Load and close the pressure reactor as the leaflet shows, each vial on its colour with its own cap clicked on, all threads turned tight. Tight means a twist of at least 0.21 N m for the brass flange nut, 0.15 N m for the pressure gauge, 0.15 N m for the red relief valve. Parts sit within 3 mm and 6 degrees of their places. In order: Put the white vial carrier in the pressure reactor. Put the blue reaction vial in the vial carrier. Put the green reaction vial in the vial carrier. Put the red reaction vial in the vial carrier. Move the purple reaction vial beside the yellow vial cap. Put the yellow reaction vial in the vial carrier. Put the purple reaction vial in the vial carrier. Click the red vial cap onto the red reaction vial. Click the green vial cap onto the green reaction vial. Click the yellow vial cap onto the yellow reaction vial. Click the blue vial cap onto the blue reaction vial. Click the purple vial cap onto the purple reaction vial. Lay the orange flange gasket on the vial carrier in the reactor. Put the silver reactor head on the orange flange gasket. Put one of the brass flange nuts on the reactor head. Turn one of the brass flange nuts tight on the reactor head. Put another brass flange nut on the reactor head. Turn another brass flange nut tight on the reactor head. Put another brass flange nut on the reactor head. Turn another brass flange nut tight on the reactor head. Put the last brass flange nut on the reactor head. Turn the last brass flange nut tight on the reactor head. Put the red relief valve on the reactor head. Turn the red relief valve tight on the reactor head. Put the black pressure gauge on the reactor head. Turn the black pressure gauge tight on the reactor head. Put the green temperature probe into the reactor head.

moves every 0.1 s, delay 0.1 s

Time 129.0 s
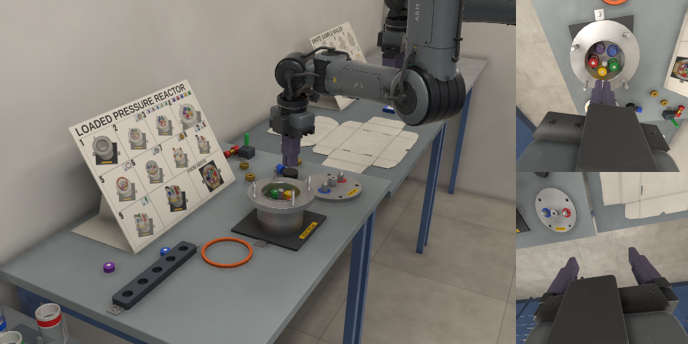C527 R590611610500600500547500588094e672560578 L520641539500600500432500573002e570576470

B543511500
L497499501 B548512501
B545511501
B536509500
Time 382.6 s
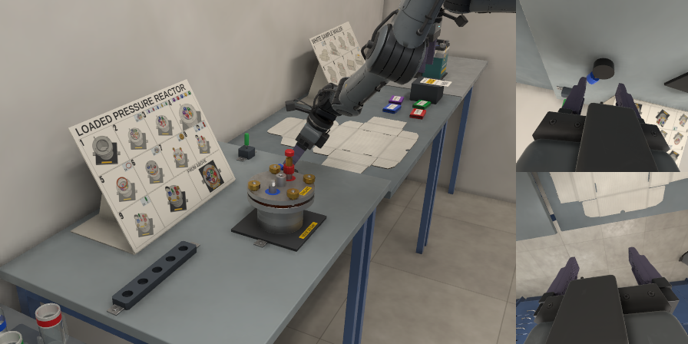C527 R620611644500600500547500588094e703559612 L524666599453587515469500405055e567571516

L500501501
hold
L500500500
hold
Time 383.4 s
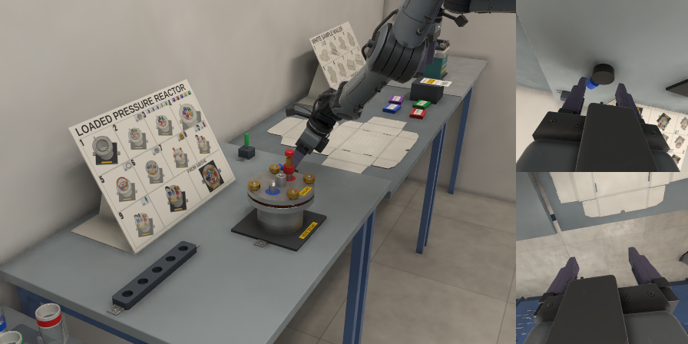C527 R620611644500600500547500588094e703560612 L524670599453587515469500405055e568571518

L500513500
L500509500
L500505500
L500503500
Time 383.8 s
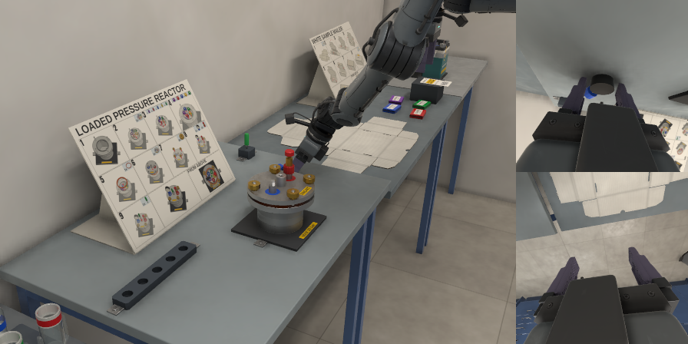C527 R620611644500600500547500588094e703559612 L524675600453587516469500405055e569571523

L500502500
hold
L500500500
L500500500500500501460
L500500500500500501460
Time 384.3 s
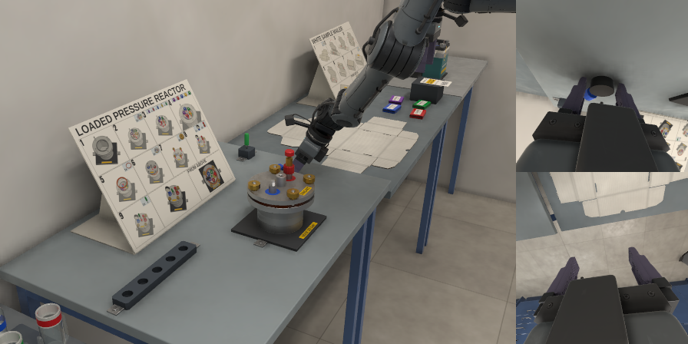C527 R620611644500600500547500588094e703559612 L524676600453587515469500405055e569571524

L500500500500500500460
hold
L500500500500500500460
L500500500500500500490
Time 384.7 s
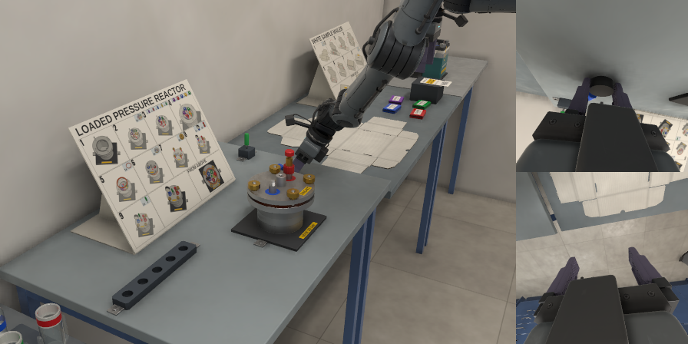C527 R620611644500600500547500588094e703560612 L524676599452586515469499405043e569571524

L500500500500500500490
L500500500501500500490
hold
L500500500500500500500
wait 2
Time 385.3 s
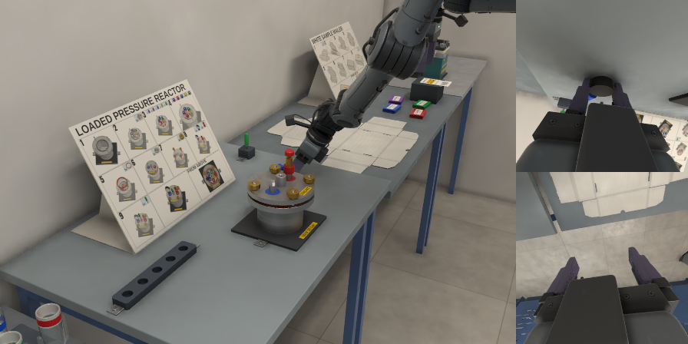C527 R620611644500600500547500588094e703560612 L524676599452586516469500405043e569571524

hold
L500491500
L501483499502498500500
L503484493513486498500
L507488488525474495500
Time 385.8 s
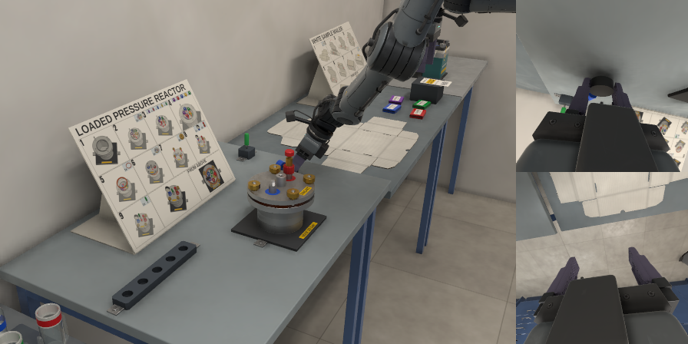C527 R620611644500600500547500588094e703560612 L524672599452586516470501405043e568571520

L510490484532466492500
L509490484536463490500
L509490483537463488500e542505469
L509489482538464486500
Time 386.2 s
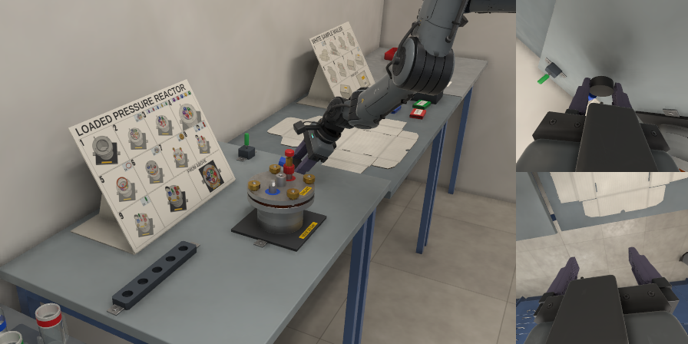C527 R620611644500600500547500588094e703560612 L528667593450581531519545413043e580574505

L510489482538465484500
L509489483538467482500
L509489483539468479500
L510489482540470477500
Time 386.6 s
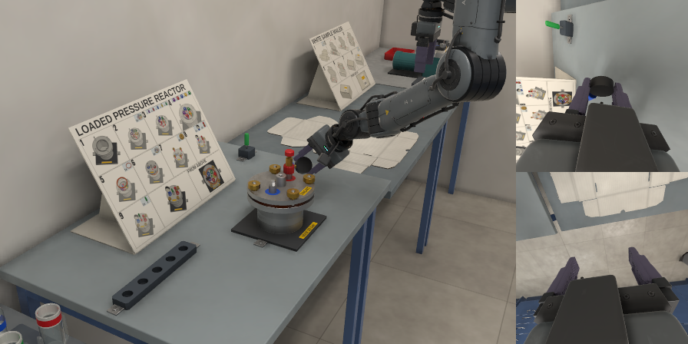C527 R620611644500600500547500588094e703560612 L532662585447570548567569473043e598574494

L510489482539472475500
L510489483539474473500
L510489483539475472500
L510489482539477471500
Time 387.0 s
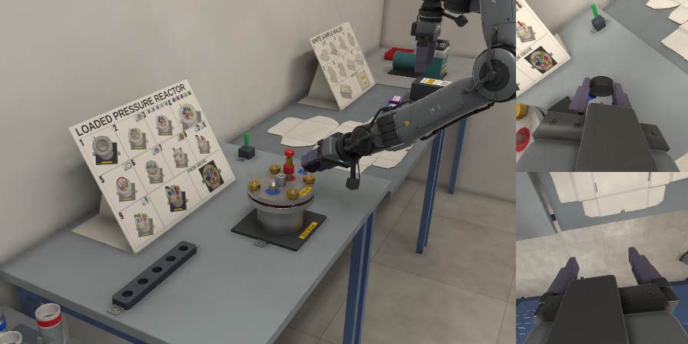C527 R620611644500600500547500588094e703560612 L536657577447556563584533542043e612571488

L510491483538480471500
L509495484534484472500
L506506489524489480500
L503517494514494489500
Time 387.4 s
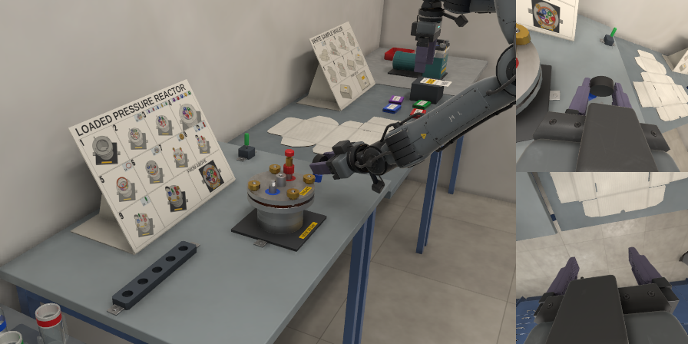C527 R620611644500600500547500588094e703560612 L541654569446540574566465567043e620569487

L500517499506498495500
L499512500
L500507499
L501504500
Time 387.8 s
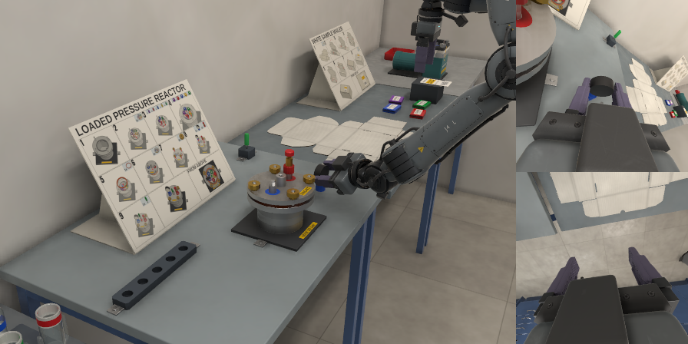C527 R620611644500600500547500588094e703560612 L541660568446536576558450564043e615571490

L500502500500500500500
hold
hold
hold
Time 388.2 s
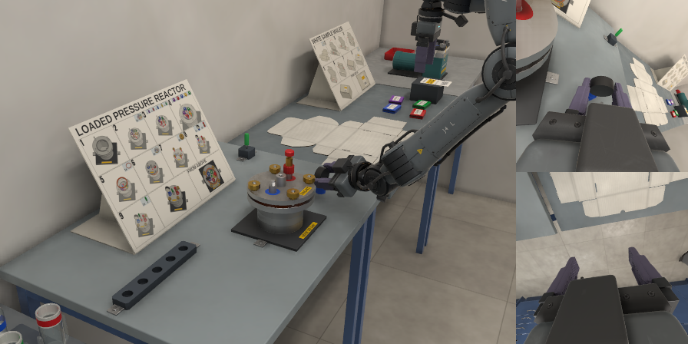C527 R620611644500600500547500588094e703560612 L542661568446536576558450564043e615571491

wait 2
L500506500
L499511500
L499511501
L500510500
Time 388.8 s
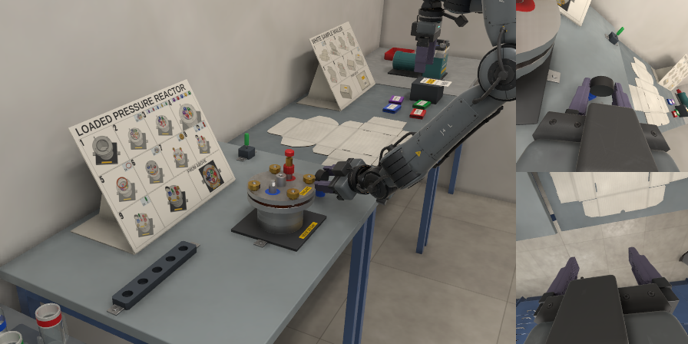C527 R620611644500600500547500588094e703560612 L542664568446536576558450565043e613572492

L501507500
L500503500
hold
hold
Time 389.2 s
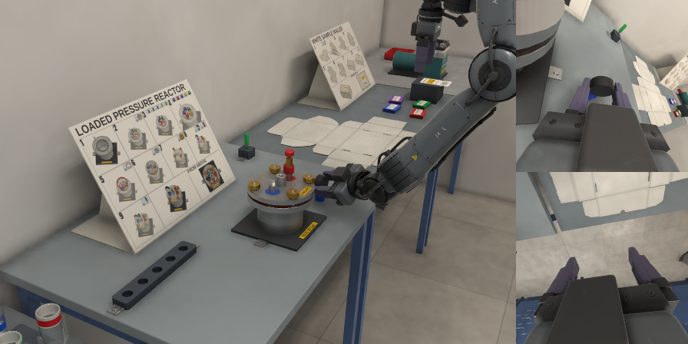C527 R620611644500600500547500588094e703560612 L542667568446536576558450564043e610573494

L500501500500500500512
hold
hold
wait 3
L500495500
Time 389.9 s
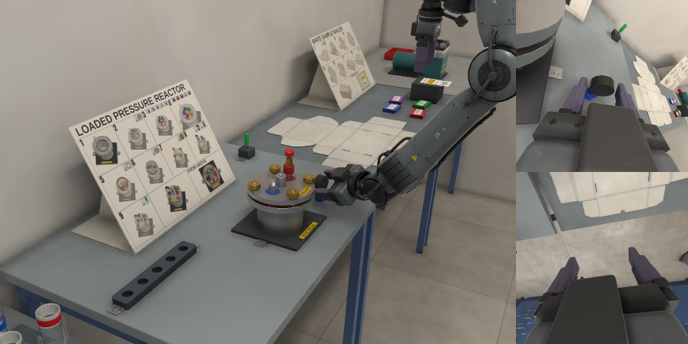C527 R620611644500600500547500588094e703560612 L542667568446536576558450564054e610573494

L500487500
L500475499
L500461500
L500462500496501502479
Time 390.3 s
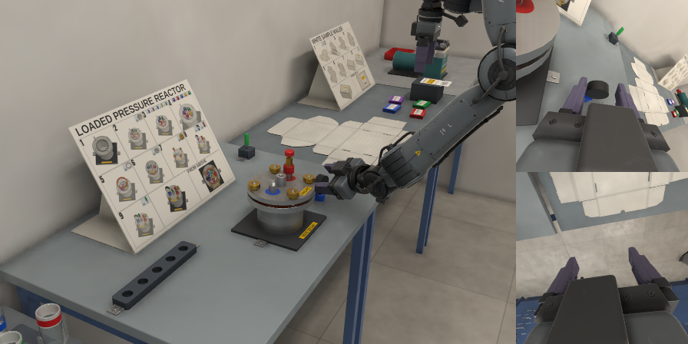C527 R620611644500600500547500588094e703560612 L541663568446536576558450564055e615571490

L500476500488504505500
L499491502478510508500
L499501502468516511500
L499505501463521512500e489499489
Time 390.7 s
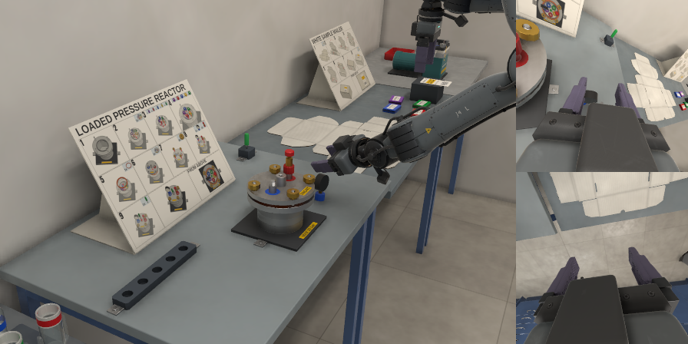C527 R621611644500600500547500588094e703560612 L542650568449547572566467568054e622567483

L500505501462525510500
L500505501463528508500
L500505499465530506500
L500505499467533504500
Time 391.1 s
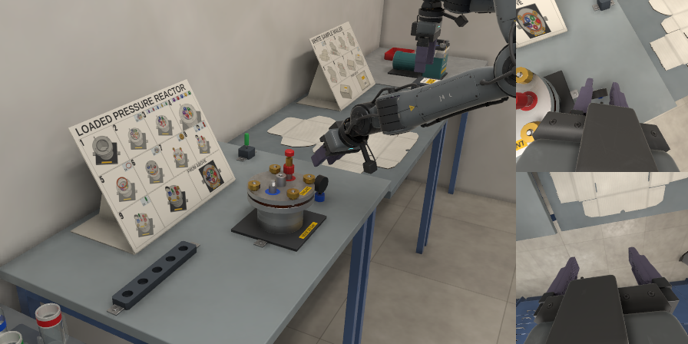C527 R620611644500600500547500588094e703559612 L541652569463576553590513543034e614567479

L501504499468535501500
L500503498470536498500
L501503498472537494500e467511532
L501503498476534492500
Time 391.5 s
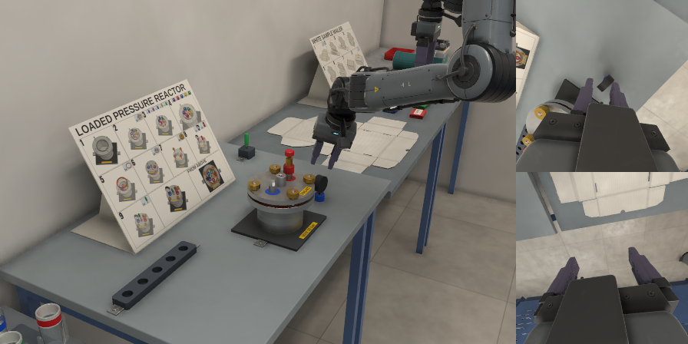C527 R620611644500600500547500588094e703559612 L542653568480593529596524490034e594570481

L501504500482529492500
L501506499489520493500
L501508499495510496500
L502509500498503498500
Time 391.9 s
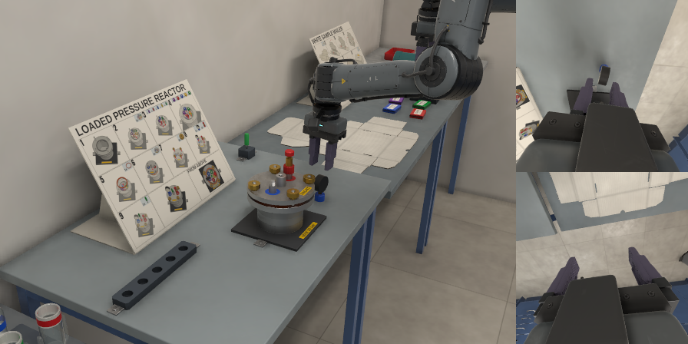C527 R620611645500600500547500588094e703559612 L541655568498600502579502439034e586574497

L501506500
hold
L500501500
hold
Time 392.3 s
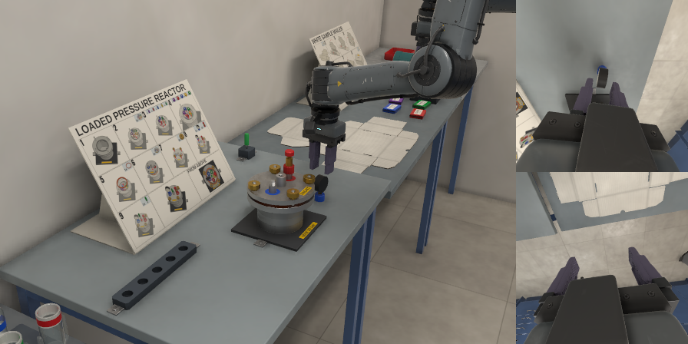C527 R620611644500600500547500588094e703559612 L542657568500600500577500436034e585574498

hold
hold
L500506499
L500513499500499500500
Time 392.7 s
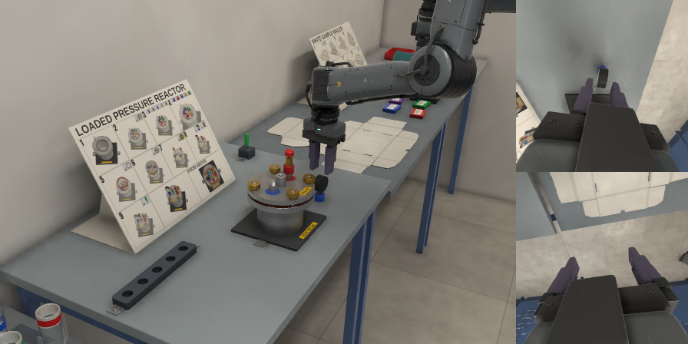C527 R620611644500600500547500588094e703559612 L542658568500600500577500437034e584574498

L499517499
L499518499500499500500
L500515499
L500510499500499501500
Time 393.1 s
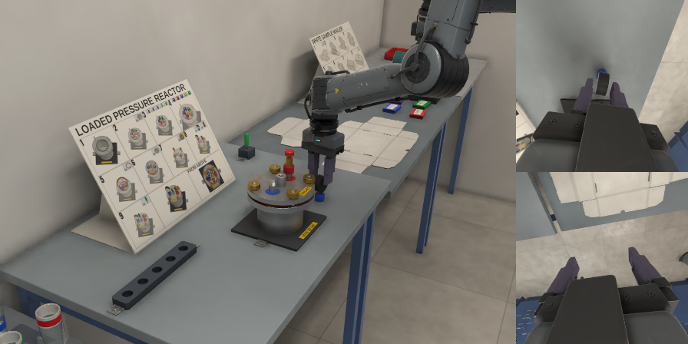C527 R620611644500600500547500588094e703559612 L541665567500600500578500438034e581574498

L500505500
L500502500
hold
hold
L500500500500500500466
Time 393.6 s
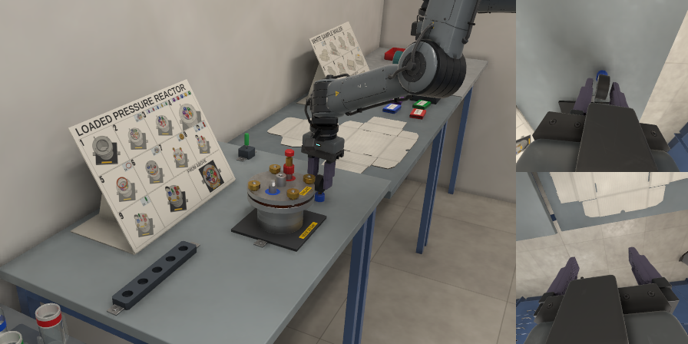C527 R620611644500600500547500588094e703559612 L541667567499600500579500438034e580573498

hold
hold
hold
hold
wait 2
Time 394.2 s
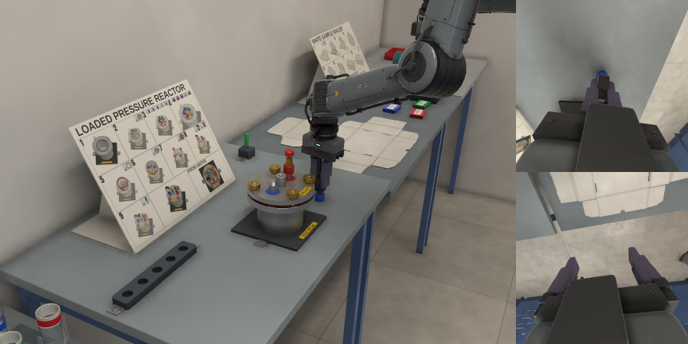C527 R620611644500600500547500588094e703559612 L541667567499600500579500438017e580573498

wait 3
L500492500
L500483499500497500500
L497474496500481500500
L493468491500464500500
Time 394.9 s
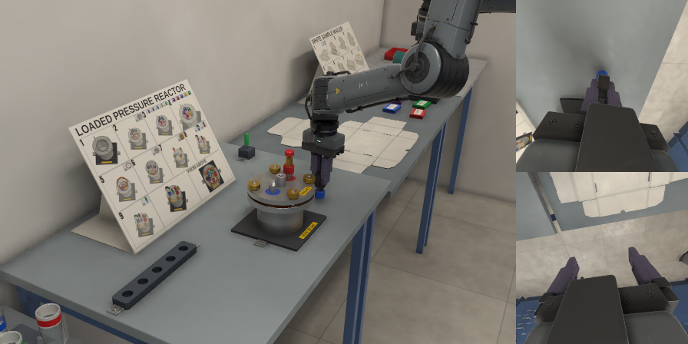C527 R620611644500600500547500588094e703559612 L541664567499600500580501440017e581574497

L490466487500454500500
L489467485500449500500
L489467485500447500500
L489466485500446500500
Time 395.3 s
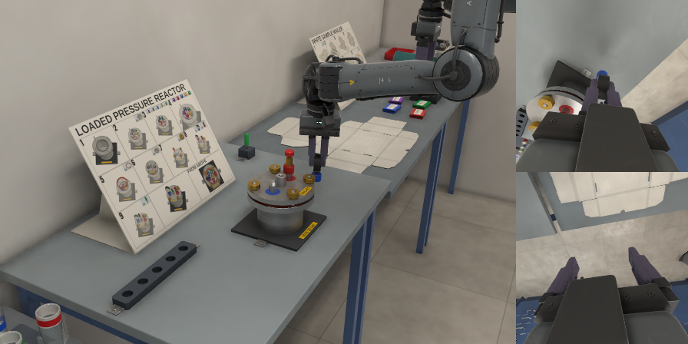C527 R620611644500600500547500588094e703560612 L538651563500600500600500491017e598575500

L489466485499446500500
L489466486499447500500
L489466486500448500500
L489466486500448500500
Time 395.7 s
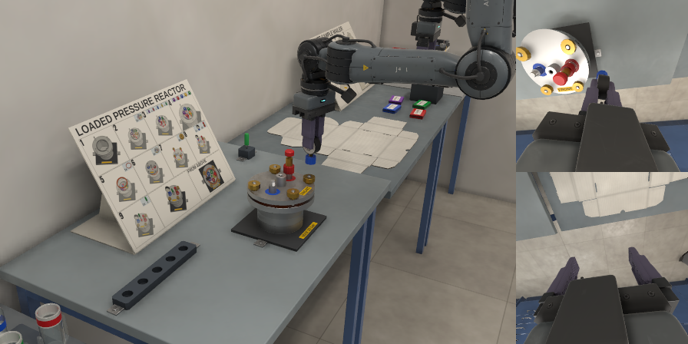C527 R620611644500600500547500588094e703559612 L533634555500600500567500575017e608575505

L489469486500447500500
L488472485500447501500
L488482485500449501500
L487492483500451500500
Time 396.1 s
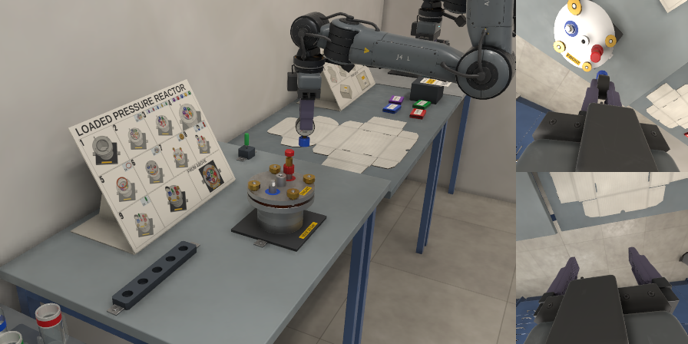C527 R620611644500600500547500588094e703559612 L528620548500600500491500600017e607575504

L481499473500457500500
L473504463500464500500
L469512459500470500500
L471520461499474500500
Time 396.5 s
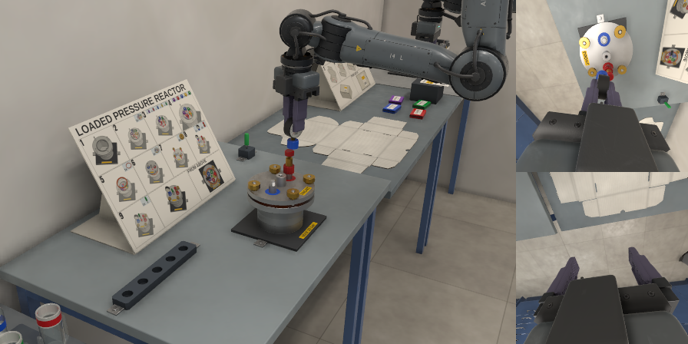C527 R621611644500600500547500588094e703559612 L519619536500600500431500572017e603575503

L478521469499481500500
L485517479500488501500
L492514489500494501500
L497511496499498500500
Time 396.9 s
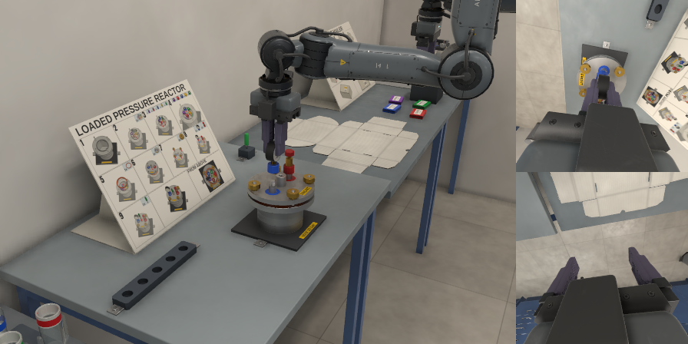C527 R620611644500600500547500588094e703559612 L509627523500600500412500548017e598576507

L499506499
L500503500
hold
hold
